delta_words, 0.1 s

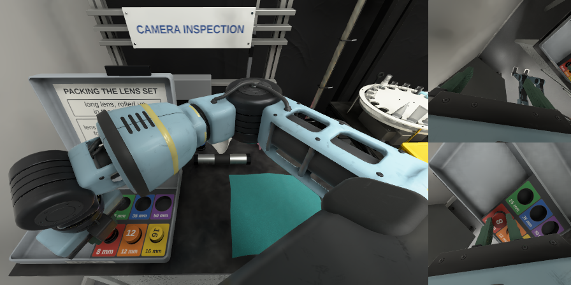R -232 395 133, -18 98 10, 46 0 89, 28. L -545 182 -83, 0 100 0, 87 0 50, 110. Base. Head -30 45. Camera 464, 0 71 71, 100 0 0

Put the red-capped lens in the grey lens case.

R right 1 down 5 close 5 L right 0 B500500500
